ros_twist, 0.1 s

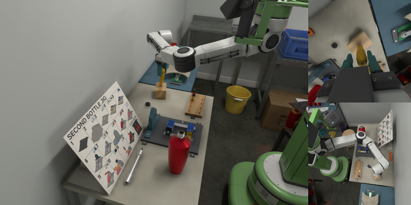R 818 -119 172, 0 0 -100, -27 -96 0, 46. Base. Camera 530 1092 797, 22 -79 -57, -96 -29 4

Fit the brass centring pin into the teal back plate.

twist: {linear: {x: -0.014, y: 0.006, z: 0.144}, angular: {x: 0.05, y: 0.10, z: 0.08}}
gripper: {position: 0.024}
cmd_vel: {linear: {x: 0.000, y: 0.000}, angular: {z: 0.00}}
